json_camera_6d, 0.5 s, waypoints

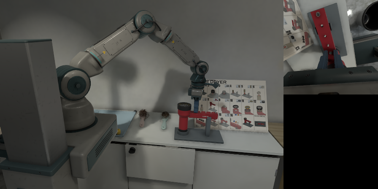R 288 79 1049, 2 95 32, -37 30 -88, 15. Base. Camera 557, -2 -95 -31
{"arm": {"position": [0.288, 0.079, 1.049], "rotation": [0.930, 0.100, -0.353, -0.367, 0.305, -0.879], "gripper": 0.015}, "base": [0.000, 0.000, 0.000]}

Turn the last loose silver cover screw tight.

{"arm": {"position": [0.295, 0.056, 1.041], "rotation": [0.982, -0.083, 0.170, 0.187, 0.312, -0.932], "gripper": 0.015}, "base": [0.000, 0.000, 0.000]}
